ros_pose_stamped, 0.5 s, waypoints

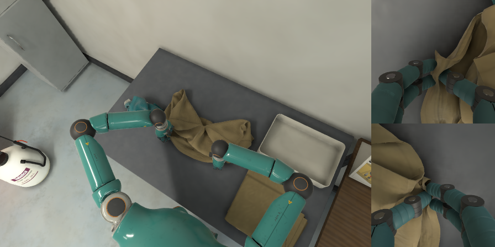R 436 -30 32, 0 -1 -100, -99 -15 0, 0, tips 0 -11 144, 12 -1 146, -12 2 146. L 467 264 31, 0 0 -100, 96 -28 0, 0, tips 0 14 145, 12 -3 147, -12 -3 146. Base. Camera 171 -95 1170, 32 24 -92, 40 -91 -10
right_pose: {position: {x: 0.4356, y: -0.0302, z: 0.0319}, orientation: {x: 0.759, y: -0.652, z: 0.004, w: 0.003}}
right_gripper: {position: 0.0000}
right_thumb: {thumb_x: 0.0000, thumb_y: -0.0110, thumb_z: 0.1440}
right_index: {index_x: 0.0115, index_y: -0.0006, index_z: 0.1462}
right_middle: {middle_x: -0.0115, middle_y: 0.0017, middle_z: 0.1458}
left_pose: {position: {x: 0.4672, y: 0.2641, z: 0.0313}, orientation: {x: 0.799, y: 0.602, z: -0.002, w: 0.000}}
left_gripper: {position: 0.0000}
left_thumb: {thumb_x: 0.0000, thumb_y: 0.0136, thumb_z: 0.1447}
left_index: {index_x: 0.0115, index_y: -0.0032, index_z: 0.1471}
left_middle: {middle_x: -0.0115, middle_y: -0.0029, middle_z: 0.1459}
base: {forward: 0.0000, left: 0.0000, turn_left: 0.000}

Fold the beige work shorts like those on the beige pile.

right_pose: {position: {x: 0.4310, y: -0.0322, z: 0.0719}, orientation: {x: 0.764, y: -0.646, z: 0.004, w: 0.004}}
right_gripper: {position: 0.0004}
right_thumb: {thumb_x: 0.0000, thumb_y: 0.0160, thumb_z: 0.1277}
right_index: {index_x: 0.0115, index_y: -0.0232, index_z: 0.1311}
right_middle: {middle_x: -0.0115, middle_y: -0.0199, middle_z: 0.1324}
left_pose: {position: {x: 0.4586, y: 0.2713, z: 0.0713}, orientation: {x: 0.805, y: 0.593, z: -0.003, w: 0.000}}
left_thumb: {thumb_x: 0.0000, thumb_y: -0.0163, thumb_z: 0.1273}
left_index: {index_x: 0.0115, index_y: 0.0227, index_z: 0.1316}
left_middle: {middle_x: -0.0115, middle_y: 0.0196, middle_z: 0.1322}
base: {forward: -0.0001, left: 0.0000, turn_left: 0.000}
